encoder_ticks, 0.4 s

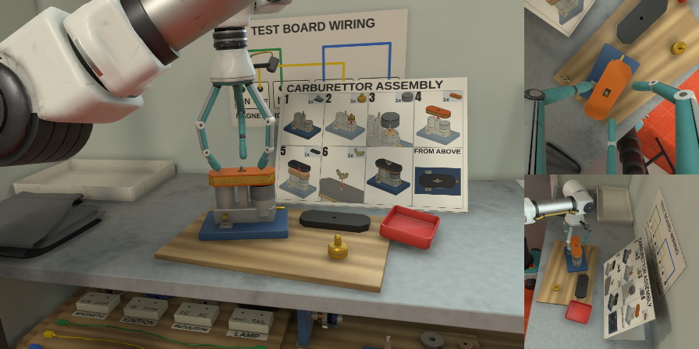R joints -7 118 16 115 -64 81 22, 412 -335 156, 0 0 -100, -99 -14 0, 79, tips 0 -46 199, 40 23 199, -40 23 199. Torso joints 277. Base. Camera -323 -539 370, 93 21 -31, 20 -98 -6
1970,3395,2234,3354,1316,2965,2298,79,0,-46,199,40,23,199,-40,23,199,277,0,0,2048

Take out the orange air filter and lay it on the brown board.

1959,3387,2229,3362,1304,2951,2301,80,0,-47,199,40,23,199,-40,23,199,277,0,0,2048
